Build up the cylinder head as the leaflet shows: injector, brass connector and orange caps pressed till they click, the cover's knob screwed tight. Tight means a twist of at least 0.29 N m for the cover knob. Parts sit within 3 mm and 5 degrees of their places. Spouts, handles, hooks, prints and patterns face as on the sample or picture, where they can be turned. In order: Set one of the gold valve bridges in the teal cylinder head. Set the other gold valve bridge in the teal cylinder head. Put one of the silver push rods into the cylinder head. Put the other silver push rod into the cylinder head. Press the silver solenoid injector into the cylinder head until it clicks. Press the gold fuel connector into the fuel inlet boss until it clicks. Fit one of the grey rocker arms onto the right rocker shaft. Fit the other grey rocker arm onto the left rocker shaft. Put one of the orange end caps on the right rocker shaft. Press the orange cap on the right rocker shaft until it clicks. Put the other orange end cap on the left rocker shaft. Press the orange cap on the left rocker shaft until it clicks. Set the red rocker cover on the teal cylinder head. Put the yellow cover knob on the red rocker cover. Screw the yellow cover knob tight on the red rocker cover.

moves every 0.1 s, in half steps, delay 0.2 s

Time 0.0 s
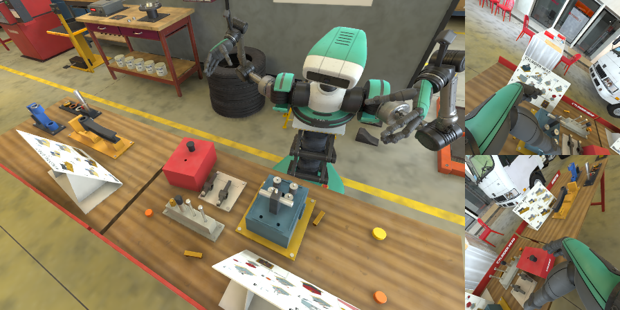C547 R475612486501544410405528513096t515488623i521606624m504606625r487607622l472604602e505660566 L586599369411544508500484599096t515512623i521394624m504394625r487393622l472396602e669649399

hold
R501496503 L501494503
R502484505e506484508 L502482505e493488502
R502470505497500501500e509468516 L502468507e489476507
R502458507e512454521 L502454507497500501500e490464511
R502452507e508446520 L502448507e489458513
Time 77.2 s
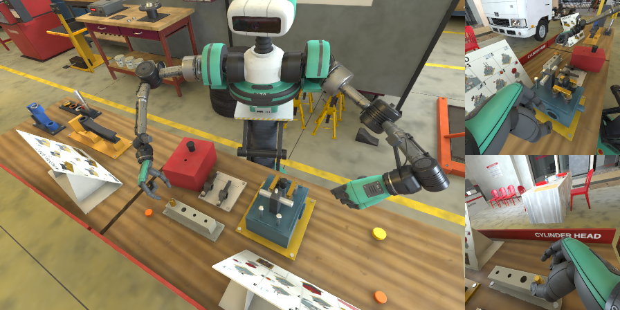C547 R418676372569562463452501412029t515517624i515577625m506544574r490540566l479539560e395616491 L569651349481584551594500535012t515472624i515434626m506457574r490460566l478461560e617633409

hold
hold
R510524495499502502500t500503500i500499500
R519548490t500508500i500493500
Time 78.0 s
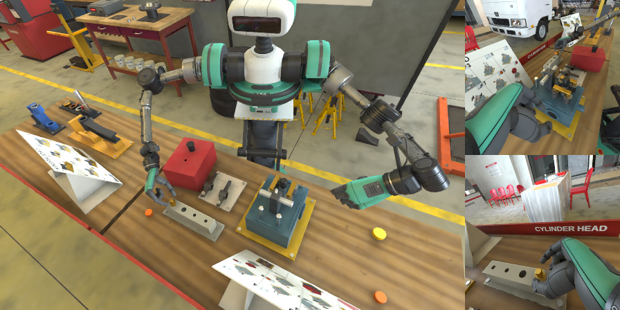C547 R423686369568563462451500413014t515527624i515568625m506544574r490540566l479539560e396623487 L569651349481584551594500535012t515472624i515434626m506457574r490460566l478461560e617633409

Rt500502499i500496499r500500499l500500499
Rt500499500i500499500l500500499
Rt500503499i500495499
Rt501511497i502488497m500500497r500500498l500500498
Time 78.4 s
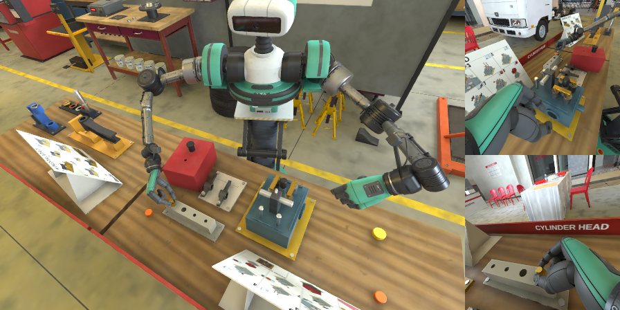C547 R423687369568563462451500413005t515532624i516561625m506544574r490540566l479539559e396623486 L569651349481584551594500535012t515472624i515434626m506457574r490460566l478461560e617633409

Rt501518494i503482493r500500497l500500497
Ri503483493m500500497
Rt502517494m500500497r500500497l501501498
Rm500500497r500500497l501501498
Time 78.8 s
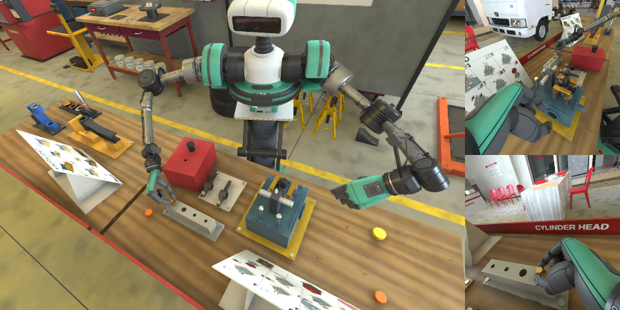C547 R423687369568563462451500413002t515534624i516558625m506544571r490540563l479539556e396623486 L569651349481584551594500535012t515472624i515434626m506457574r490460566l478461560e617633409

Rm500500497l501501498e501508503
Rm500500497r500500497l500500498
R502500501e502514505
Rm500500497r500501497l500500498e504520508
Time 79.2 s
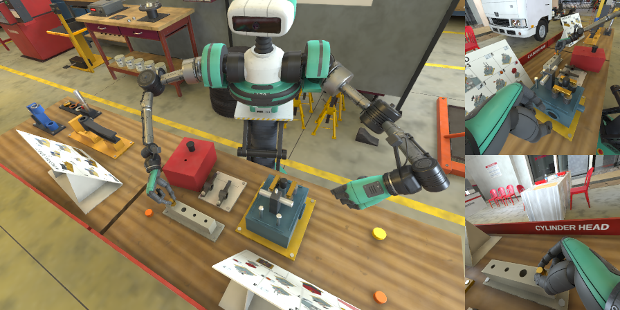C547 R423687369568563462451500413002t515534624i516558625m506544568r490540560l479540554e396624487 L569651349481584551594500535012t515472624i515434626m506457574r490460566l478461560e617633409

R502500501e505524510
R502498501500498500500m500500497l500501498e506524508
R503498499e507528509
Rm500501498r499501499e509534510
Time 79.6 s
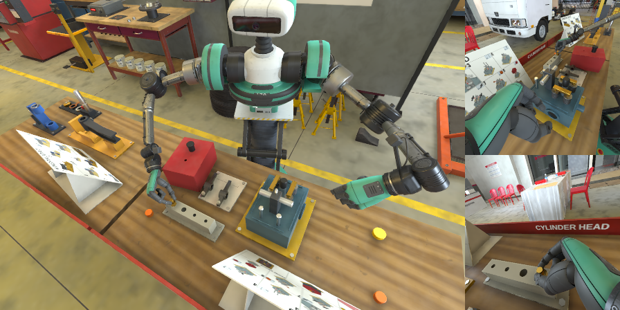C547 R423687369568563462451500413002t515534624i516558625m507545565r490541557l479540552e397629489 L569651349481584551594500535012t515472624i515434626m506457574r490460566l478461560e617633409

Re512540513
R502498501e516546514
Rm500500499r500501499l500501499e521554514
R503500499e528562512
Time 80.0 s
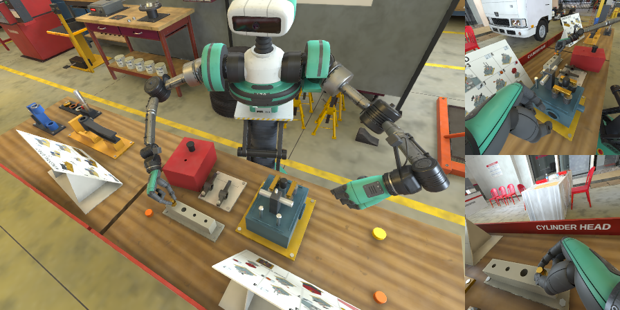C547 R423687369568563462451500413003t515534624i516558625m507545563r490542557l478541551e398635491 L569651349481584551594500535012t515472624i515434626m506457574r490460566l478461560e617633409

Re523548508
hold
hold
hold
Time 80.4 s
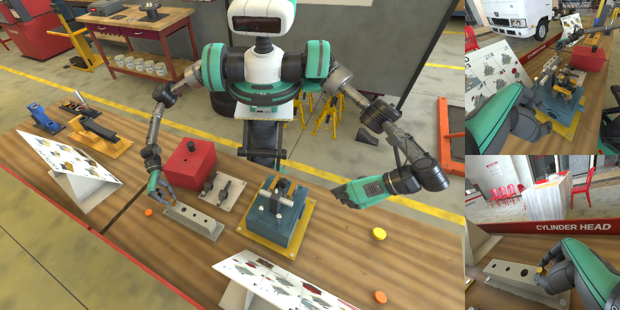C547 R423687369568563462451500413003t515534623i516558625m507545563r490542556l478542550e403646493 L569651349481584551594500535012t515472624i515434626m506457574r490460566l478461560e617633409

R502482501
R502466501
R500452500
R506448500499498502500
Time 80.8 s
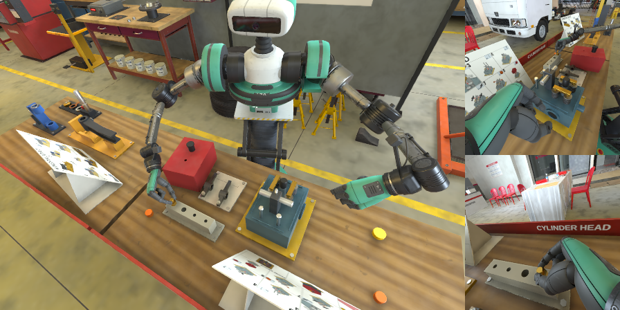C547 R423684369568563462451500413003t515534623i516558625m507545563r490542556l478542550e402644494 L569651349481584551594500535012t515472624i515434626m506457574r490460566l478461560e617633409

R528454504496496505500
R554466509493494513500
R582486514490490518500
R600500516486486521500
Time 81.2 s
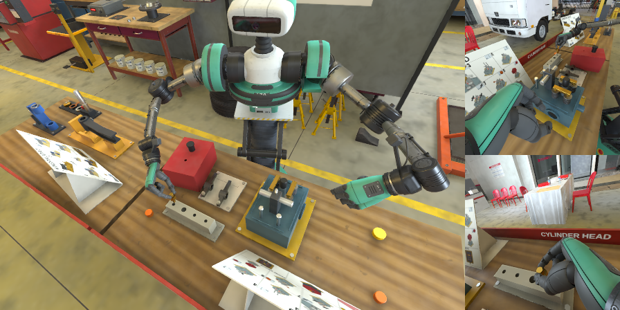C547 R427676370566564462452497412003t515534623i516558625m507545563r490542556l478542550e400639494 L569651349481584551594500535012t515472624i515434626m506457574r490460566l478461560e617633409

R610510520486484523500
R610512520485484524500
R608512523484484526500
R606512529484484528500
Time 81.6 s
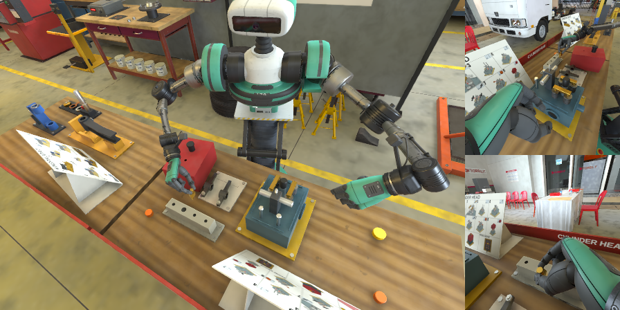C547 R447676373559571462463482409003t515534623i516558625m507545563r490542556l478542550e402644496 L569651349481584551594500535012t515472624i515434626m506457574r490460566l478461560e617633409

R604514537484484528500
R602516542482484527500
R598514545482484527500
R595514549484482528500
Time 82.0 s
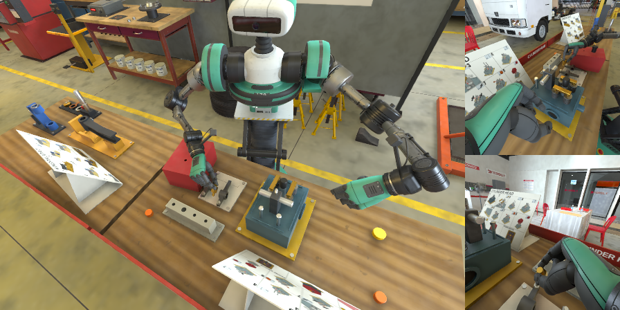C547 R472680381547578458480463409003t515534624i516558625m507545563r490542556l478542550e415661499 L569651349481584551594500535012t515472624i515434626m506457574r490460566l478461560e617633409

R590516551484482528500
R587518554482482527500
R586518558482482527500
R583516559483482530500
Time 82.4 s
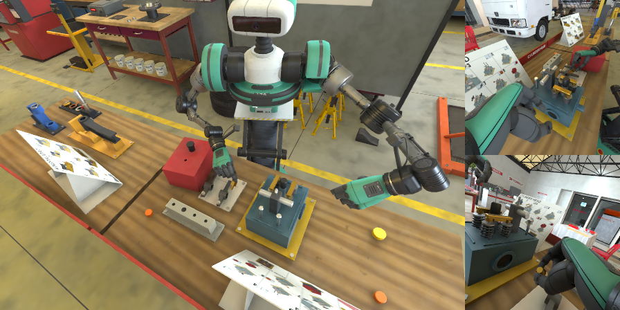C547 R491684391535581453500449414003t515534624i516558625m507545563r490542556l478542550e426669505 L569651349481584551594500535012t515472624i515434626m506457574r490460566l478461560e617633409

R581516558483484530500e545514535
R581516554482484527500t503517494i503484494r500501500
R580516550482482527500
R582516544484482528500
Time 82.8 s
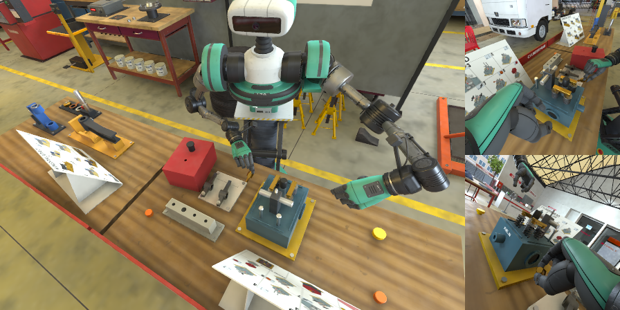C547 R508687403523581446522441422003t516534624i516558625m507545563r490542556l478542550e437673514 L569651349481584551594500535012t515472624i515434626m506457574r490460566l478461560e617633409

R582516538484482528500
R582516531484482528500
R582512520482484527500
R583510510482484527500e544524473
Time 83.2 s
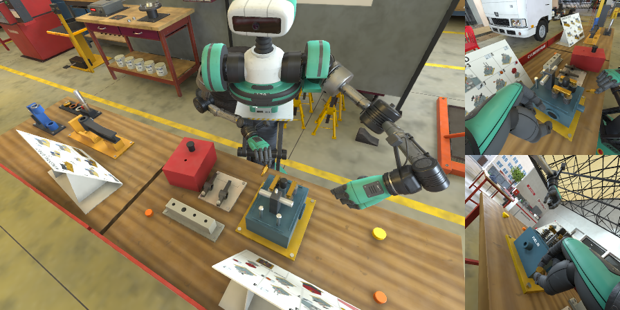C547 R525691411513578438544440434003t517534624i517558625m507545562r490543556l478542550e447676517 L569651349481584551594500535012t515472624i515434626m506457574r490460566l478461560e617633409

R584510498484482528500e530530440
R581508486484482528500e529532425
R575508480484484526500e537526430
R566508477486486523500e540520442
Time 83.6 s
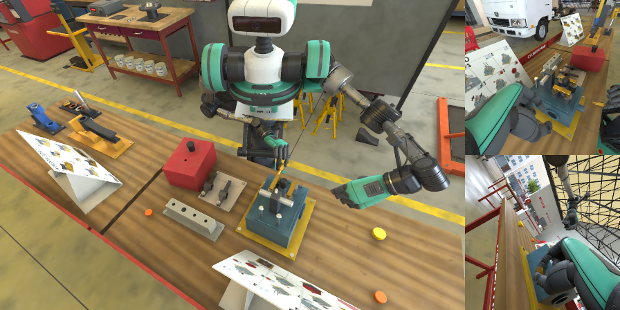C547 R540692411506572431561443446003t517534624i517558625m507545562r490543556l478542550e454680511 L569651349481584551594500535012t515472624i515434626m506457574r490460566l478461560e617633409

R537504473491490514500e523512453
R508502471497496508500
R493498478499498502500
hold
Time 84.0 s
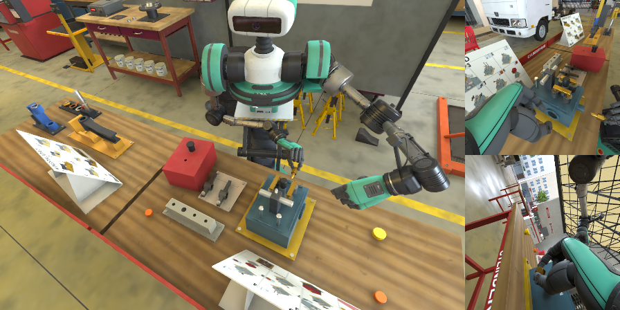C547 R552693405501566425574449456003t517534624i517558625m507545562r490543556l478542550e461685497 L569651349481584551594500535012t515472624i515434626m506457574r490460566l478461560e617633409

hold
hold
R500500500495502502500
R500500500492502506500
